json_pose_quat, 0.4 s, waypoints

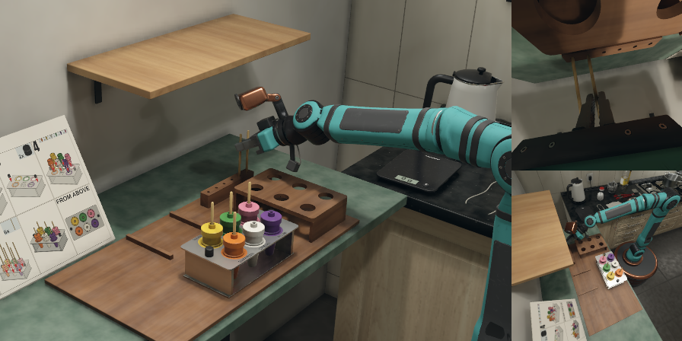R 787 151 1022, 80 34 -49, -40 92 0, 9. Camera -778 1282 1885, 72 -54 -43, -58 -81 4
{"arm": {"position": [0.787, 0.151, 1.022], "rotation": [0.494, -0.175, 0.846, 0.100], "gripper": 0.009}}

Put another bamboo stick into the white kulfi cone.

{"arm": {"position": [0.787, 0.151, 1.037], "gripper": 0.000}}
